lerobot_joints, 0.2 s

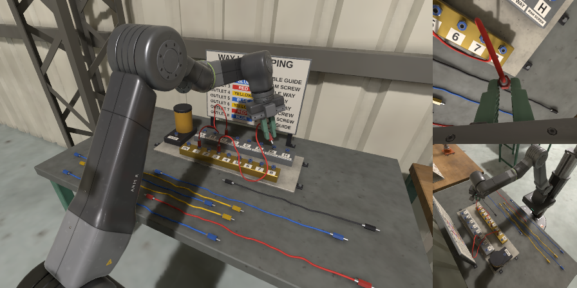R joints 1 44 53 -16 81 -42, 684 -137 982, 4 -27 -96, 67 -70 23, 13. Torso joints 350. Base. Camera 27 -307 1356, 74 42 -53, 49 -87 0
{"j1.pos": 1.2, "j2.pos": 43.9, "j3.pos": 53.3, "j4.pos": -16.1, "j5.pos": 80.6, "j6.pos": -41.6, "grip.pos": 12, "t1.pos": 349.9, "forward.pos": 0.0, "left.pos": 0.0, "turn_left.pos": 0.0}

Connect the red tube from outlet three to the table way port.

{"j1.pos": -1.6, "j2.pos": 43.2, "j3.pos": 52.5, "j4.pos": -11.3, "j5.pos": 78.3, "j6.pos": -35.1, "grip.pos": 0, "t1.pos": 349.9, "forward.pos": -0.2, "left.pos": 0.1, "turn_left.pos": 0.0}
